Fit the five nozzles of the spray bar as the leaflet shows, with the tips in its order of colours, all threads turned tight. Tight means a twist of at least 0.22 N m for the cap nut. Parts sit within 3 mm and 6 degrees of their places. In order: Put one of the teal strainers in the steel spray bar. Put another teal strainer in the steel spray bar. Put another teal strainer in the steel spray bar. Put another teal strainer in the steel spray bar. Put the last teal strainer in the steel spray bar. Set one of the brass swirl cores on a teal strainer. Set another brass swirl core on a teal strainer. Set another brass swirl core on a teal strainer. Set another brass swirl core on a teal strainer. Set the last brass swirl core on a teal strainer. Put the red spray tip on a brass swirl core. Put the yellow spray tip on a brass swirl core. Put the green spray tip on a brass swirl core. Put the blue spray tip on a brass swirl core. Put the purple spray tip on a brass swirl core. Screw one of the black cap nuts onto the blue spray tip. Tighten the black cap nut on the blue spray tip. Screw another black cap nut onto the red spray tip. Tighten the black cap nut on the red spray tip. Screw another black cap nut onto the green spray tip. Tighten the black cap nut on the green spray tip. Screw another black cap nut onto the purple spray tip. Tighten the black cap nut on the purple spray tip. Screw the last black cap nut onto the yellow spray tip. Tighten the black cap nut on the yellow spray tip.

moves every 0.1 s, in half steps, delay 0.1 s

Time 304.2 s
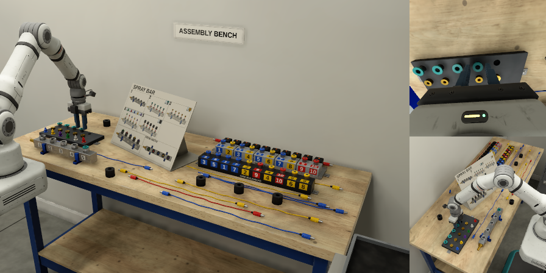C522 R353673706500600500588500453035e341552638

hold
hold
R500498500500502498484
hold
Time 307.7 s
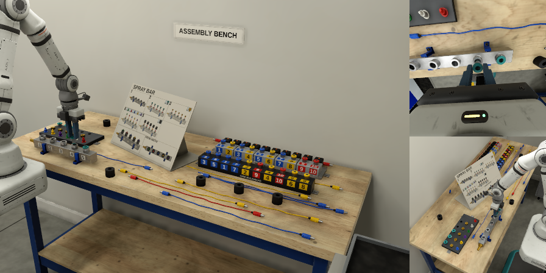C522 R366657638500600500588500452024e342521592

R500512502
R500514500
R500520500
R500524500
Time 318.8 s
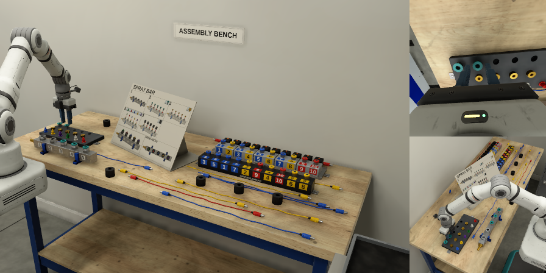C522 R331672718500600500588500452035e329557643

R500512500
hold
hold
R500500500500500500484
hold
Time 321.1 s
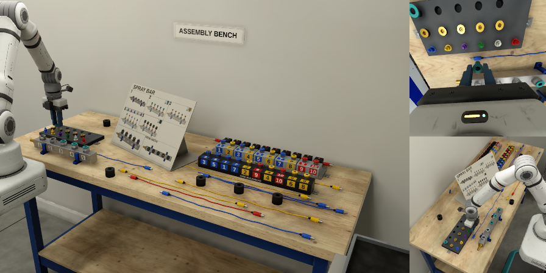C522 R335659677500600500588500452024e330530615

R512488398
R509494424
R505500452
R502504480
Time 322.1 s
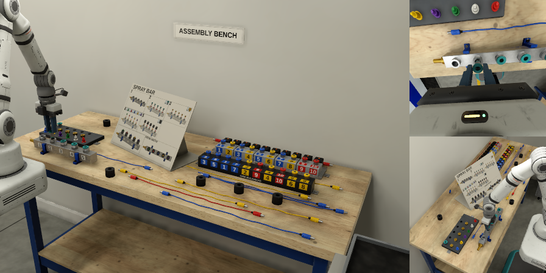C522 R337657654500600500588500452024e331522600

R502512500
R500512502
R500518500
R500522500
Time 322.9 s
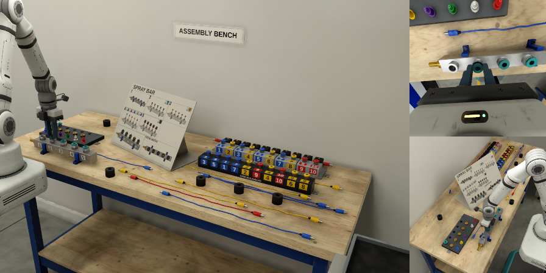C522 R337663654500600500588500452024e332525606

hold
hold
R500500500
R500498500
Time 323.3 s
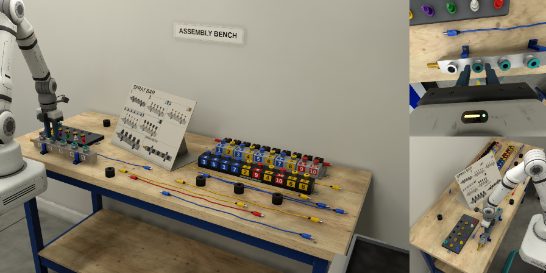C522 R337665654500600500588500452035e332526607

R500488500
R498478504
R494482522
R487492546
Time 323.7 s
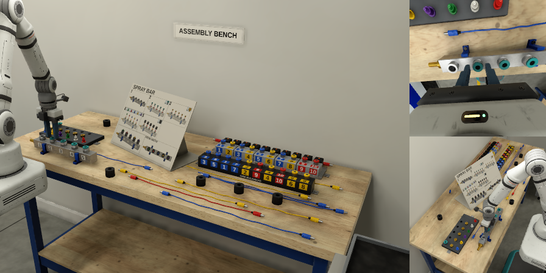C522 R337662654500600500588500452035e332525605

R479504576
R474506595
R472510603
R472510607
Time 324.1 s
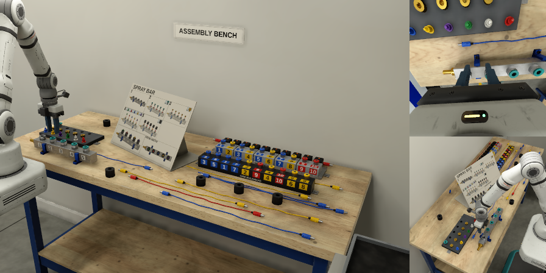C522 R334662668500600499588500452035e330529612

R472512607
R472512607502500500500
R472514605
R472514605
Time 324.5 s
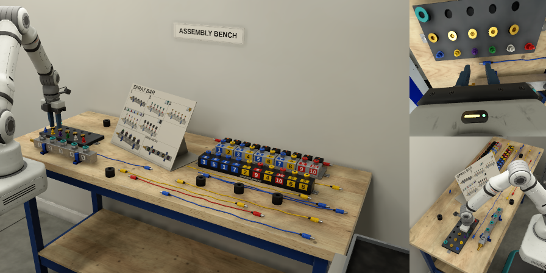C522 R329664689500600499588500452035e328538625

R472516605
R472516605
R474516597
R476514586
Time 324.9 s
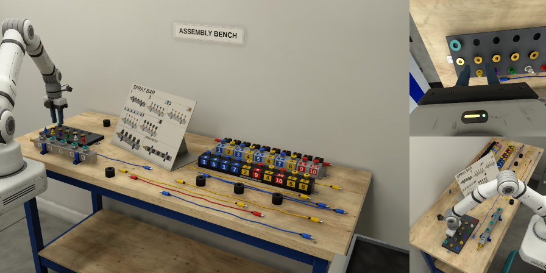C522 R323668710500600499588500452035e325550638

R483512562
R489510538
R494506516
R498502506
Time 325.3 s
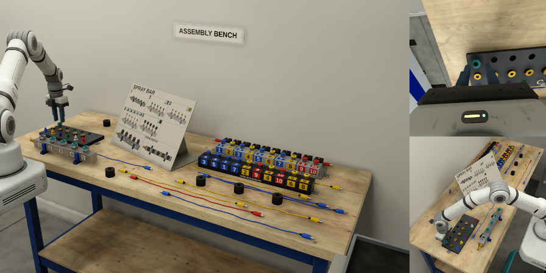C522 R320670723500600500588500452035e323561645

hold
hold
hold
R500508500
R500518500
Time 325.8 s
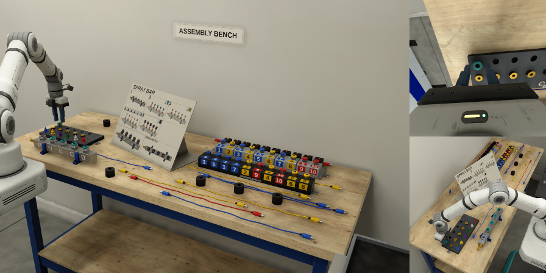C522 R320671724500600500588500452035e323562646

R500520500
R500512500
hold
hold
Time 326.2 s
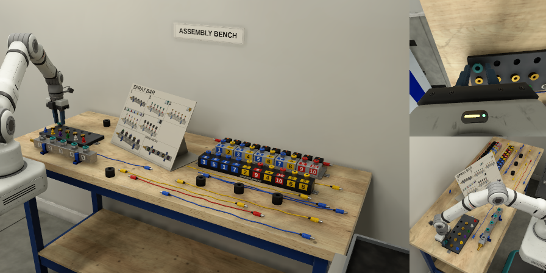C522 R320674724500600500588500452035e323563647

R500500500500500500484
hold
hold
hold
hold
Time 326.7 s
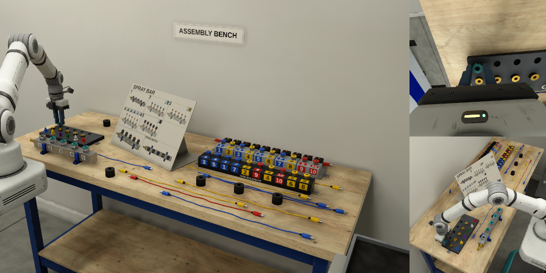C522 R320674724500600500588500452024e323563647

hold
R500496500500500500493
R500484500500500500504
R500470498
R502464484
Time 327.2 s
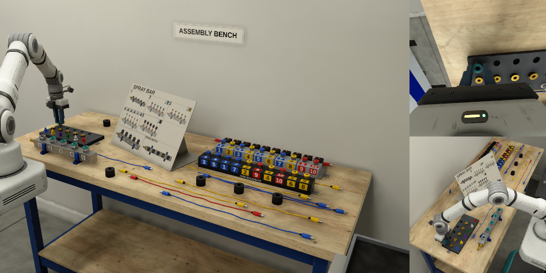C522 R320672724500600500588500452024e323563647

R503468464
R505470432
R506470406
R508470388
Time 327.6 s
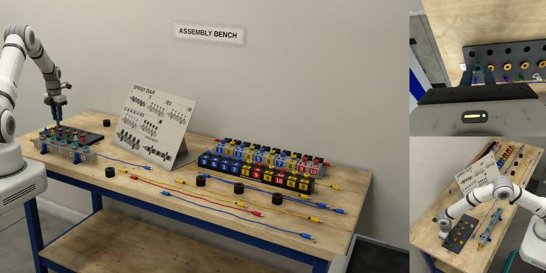C522 R320666715500600500588500452024e323555641

R508472386
R508474386
R508476384
R508478384
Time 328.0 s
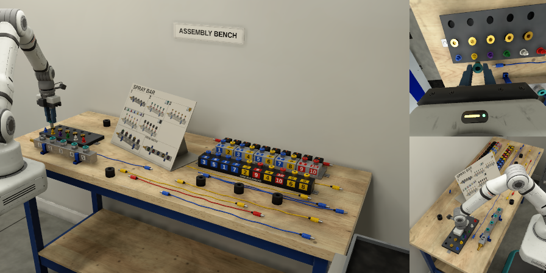C522 R321661696500600501588500452024e324539627

R508480386
R508484392
R506488400
R505494424
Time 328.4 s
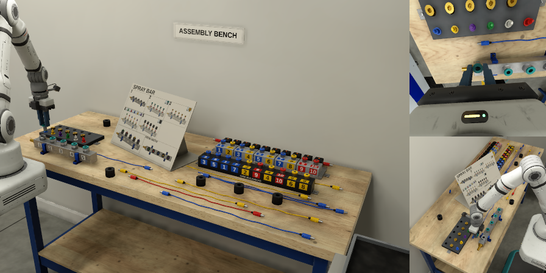C522 R322657670500600501588500452024e325528611

R503500454
R502502480
hold
hold
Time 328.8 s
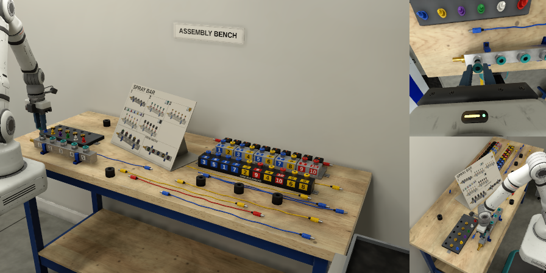C522 R323657662500600500588500452024e325524604

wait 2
R500504500
R500508500
R500512500
R500512500
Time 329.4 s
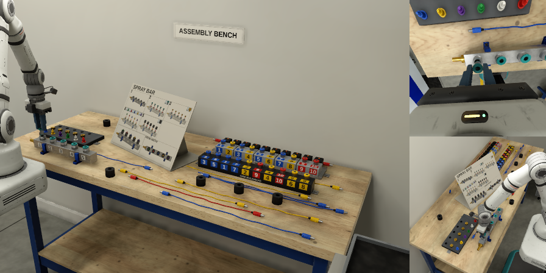C522 R323657662500600500588500452024e325525605

R500516500
R500522500
R500526500
R500524500
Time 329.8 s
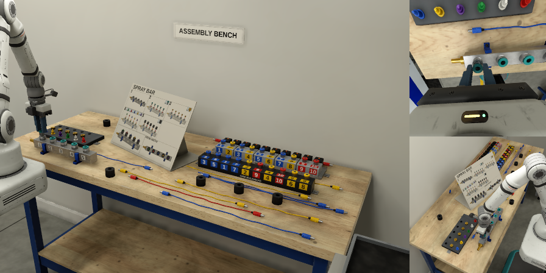C522 R323661662500600500588500452024e325526607

R500516500
R500508498500500500511
hold
hold
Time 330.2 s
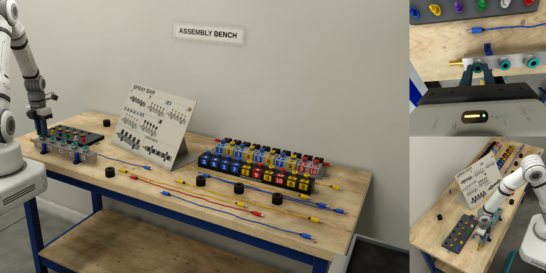C522 R323664662500600500588500452026e325528610

R500500500
R500498500
R500490502
R498480506500500500496
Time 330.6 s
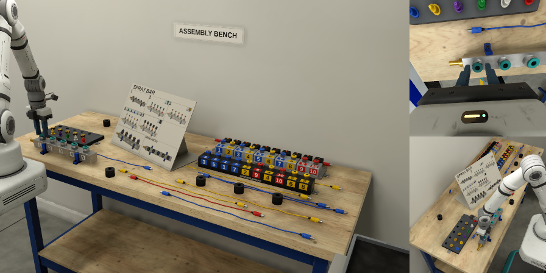C522 R323664662500600500588500452035e325528610

R495484528
R489494556
R484508588
R482516604
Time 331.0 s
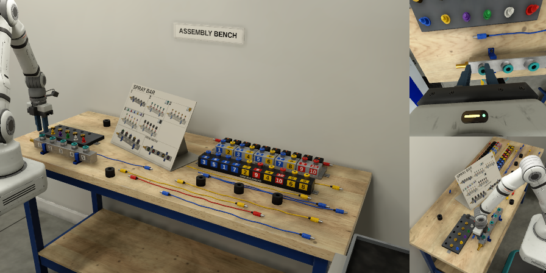C522 R321662669500600500588500452031e324528611

R480520610
R480522610
R480524610
R480526608
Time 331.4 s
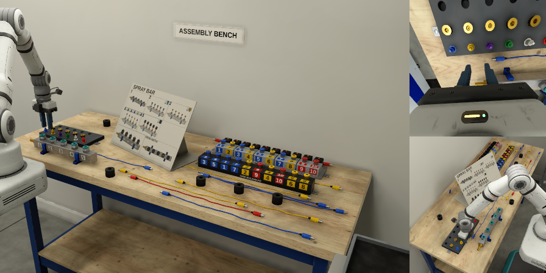C522 R318665688500600499588500452031e322538625

R482526602
R484524592
R489520568
R493514542
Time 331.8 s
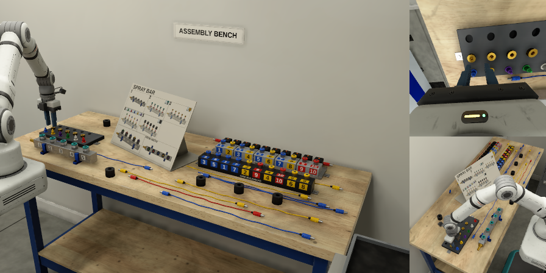C522 R315671711500600499588500452031e321551638

R496508518
hold
hold
hold
hold
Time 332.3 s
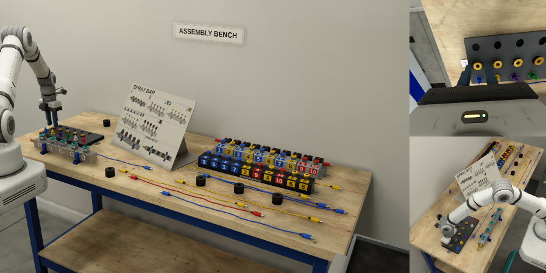C522 R314673714500600500588500452031e320556642

R500512500
R498522498
R498524498
R500514500
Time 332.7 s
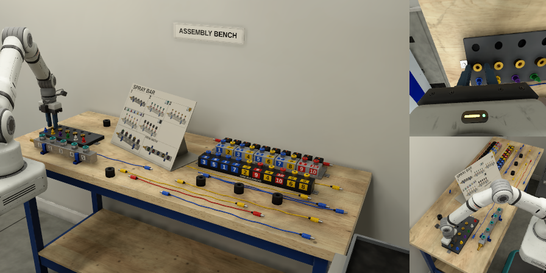C522 R314676714500600500588500452031e320557643

R500506500
hold
hold
R500498500500500500482
hold
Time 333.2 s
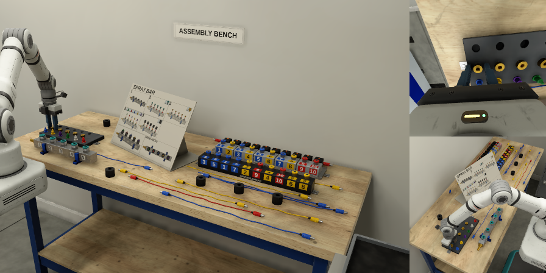C522 R314677714500600500588500452031e320558643

hold
hold
hold
hold
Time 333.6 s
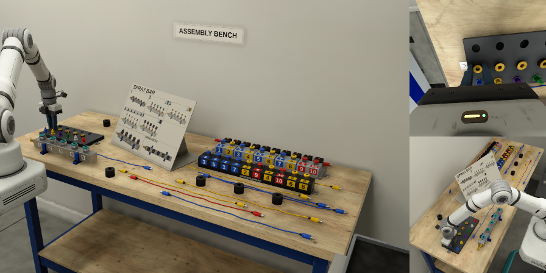C522 R314677714500600500588500452020e320558643

R500498498
R500486498
R502472494500500500490
R505458470
R511454442
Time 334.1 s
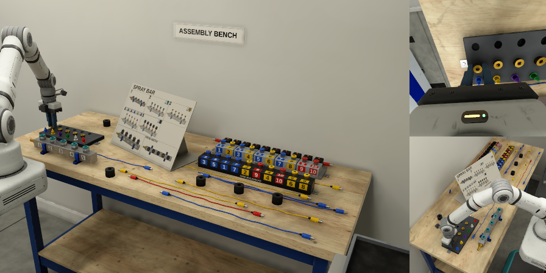C522 R314674714500600500588500452020e320556642

R514456414
R518460400
R520466392
R520470390
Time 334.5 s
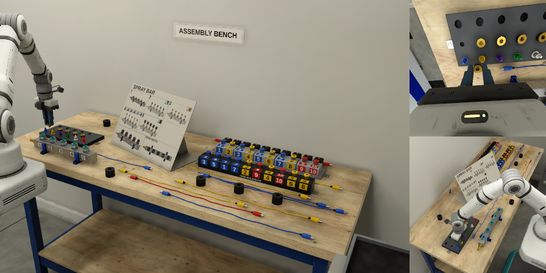C522 R317665697500600500588500452020e322543631

R520474390
R520478392
R520482396
R516488404
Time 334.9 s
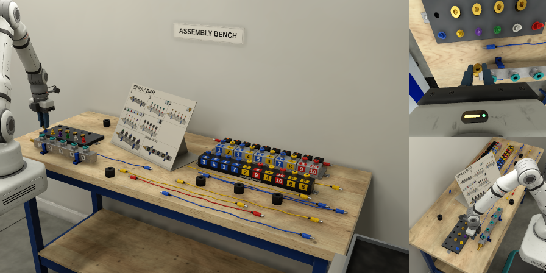C522 R321660675500600500588500452020e324531616

R511494430
R507500456
R504502482
R502502494
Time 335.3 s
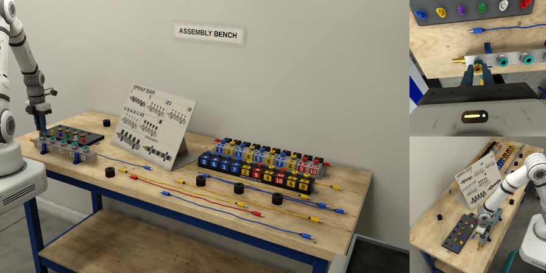C522 R322659662500600500588500452020e325526607

hold
hold
R500504502
R500506502
R500510500
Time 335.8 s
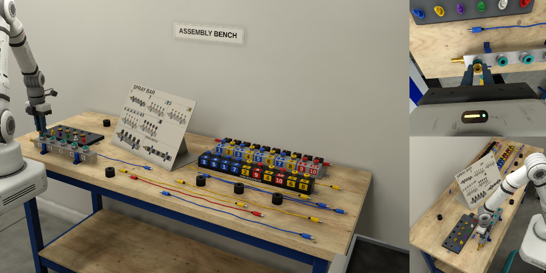C522 R322660662500600500588500452020e325526607

R500512500
R500512498
R500510500
R500506500
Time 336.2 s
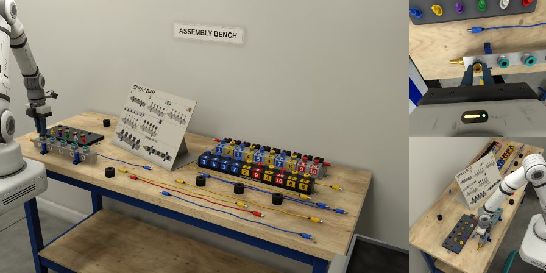C522 R322662661500600500588500452020e325527609

R500504500500500500511
hold
hold
hold
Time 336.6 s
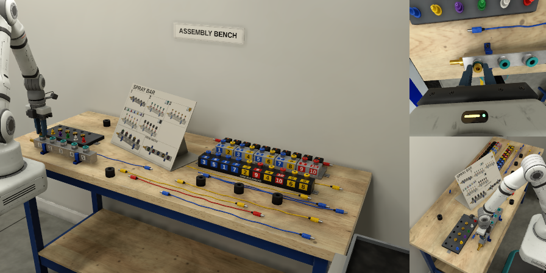C522 R323663662500600500588500452029e325527609

R500498500
R500488500
R500476502
R500476516
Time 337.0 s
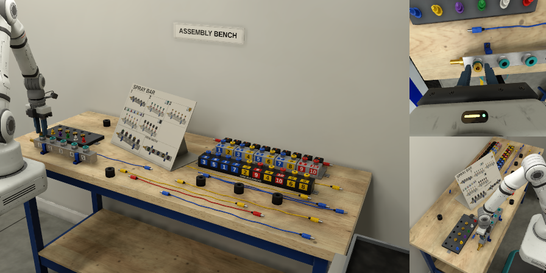C522 R323662662500600500588500452031e325527609

R501486536
R501504568
R504516592
R504526604
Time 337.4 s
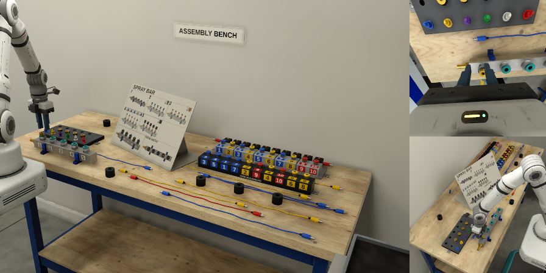C522 R323660671500600500588500452031e325528611

R504530606
R504532606502498500500
R504532604
R504534596
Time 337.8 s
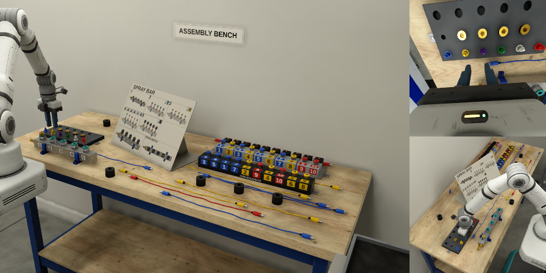C522 R324666692500600500588500453031e325538626

R504532584
R501526562
R501518538
R500508516
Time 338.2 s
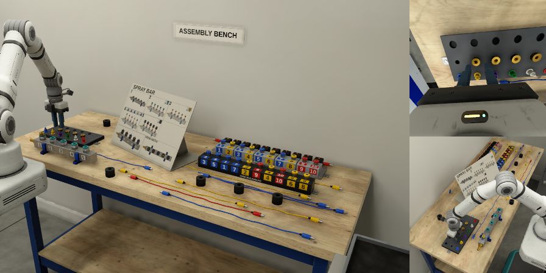C522 R325672707500600500588500453031e326550637

hold
hold
hold
R500514500
R500526500
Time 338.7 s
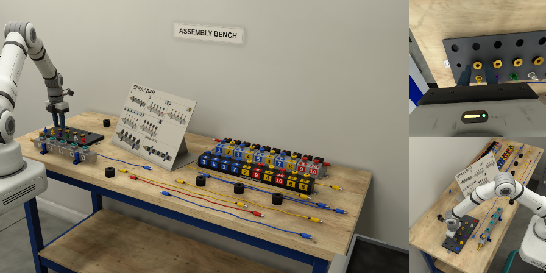C522 R325673708500600500588500453031e326552639

R500526500
R500514502
hold
hold
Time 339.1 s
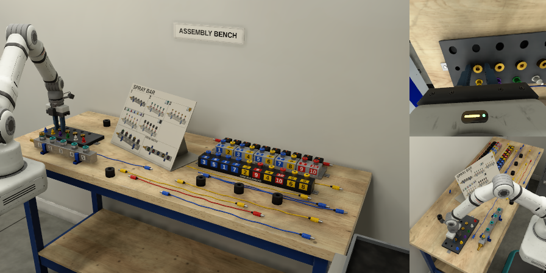C522 R325677709500600500588500453031e326554640

R500500500500500500482
hold
hold
hold
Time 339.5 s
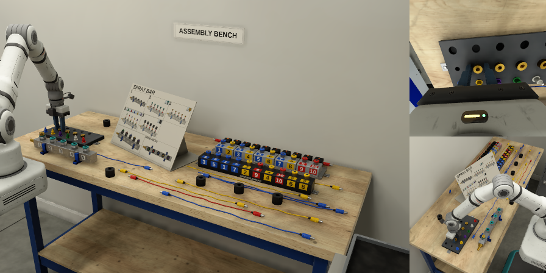C522 R325677709500600500588500453024e326554641

hold
hold
R500498498
R500486498500500500490
R502470494
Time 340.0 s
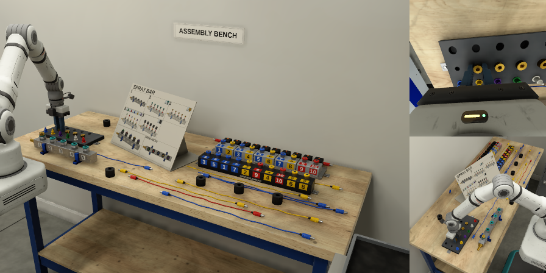C522 R325677708500600500588500453020e326554641

R507456468
R515452438
R520454410
R524460398
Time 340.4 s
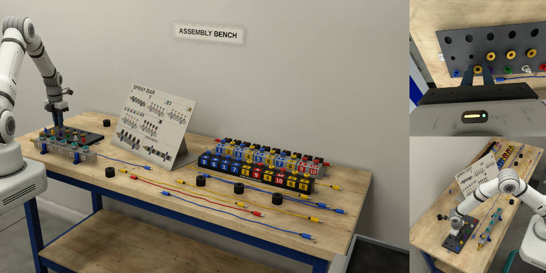C522 R327669700500600501588500453020e327547634

R526466389
R526470387
R526472387
R526476387
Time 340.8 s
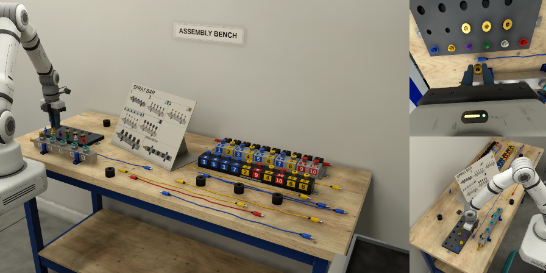C522 R332662678500600501588500453020e329534620

R526482393
R524490402
R517498428
R509504454
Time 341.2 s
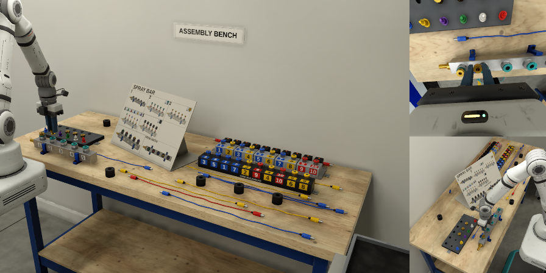C522 R336659658500600501588500453020e331525605

R504506482
R502504494
hold
hold
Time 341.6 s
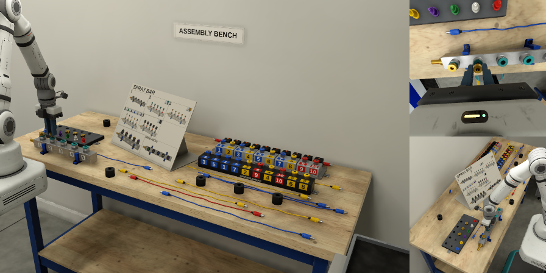C522 R337660654500600500588500453020e331523602

R500502500
R500506502
R500510502
R500512502
R500512500
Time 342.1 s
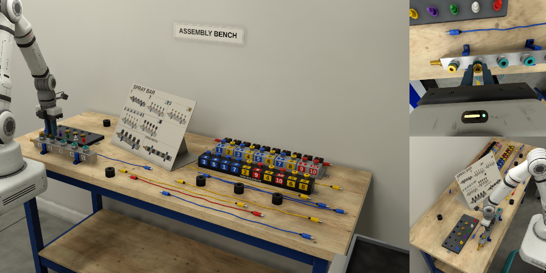C522 R337661654500600500588500453020e331524603

R500510498
R500506498
R500504500500500500511
hold
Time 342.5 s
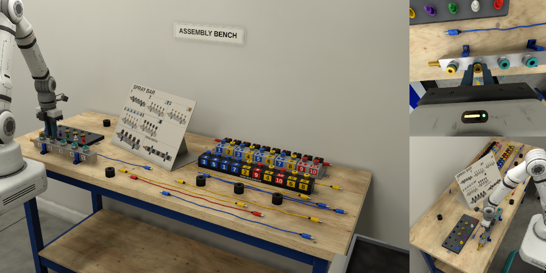C522 R337663654500600500588500453020e332525605

hold
hold
R500496500
R500486500
